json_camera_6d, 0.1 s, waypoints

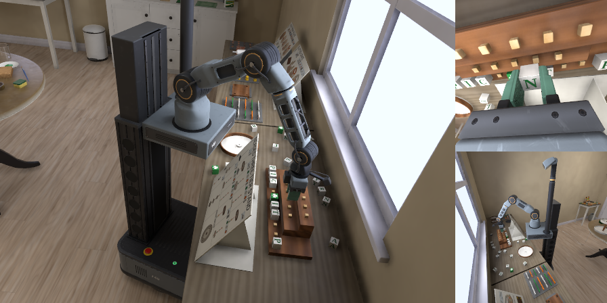R 240 154 1232, -10 79 60, -7 60 -80, 27. Base. Camera 959, 10 -80 -60
{"arm": {"position": [0.240, 0.154, 1.232], "rotation": [0.992, 0.123, 0.005, -0.070, 0.601, -0.796], "gripper": 0.027}, "base": [0.000, 0.000, 0.000]}

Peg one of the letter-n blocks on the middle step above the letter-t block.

{"arm": {"position": [0.237, 0.170, 1.231], "rotation": [0.992, 0.125, 0.000, -0.075, 0.600, -0.796], "gripper": 0.019}, "base": [0.000, 0.000, 0.000]}
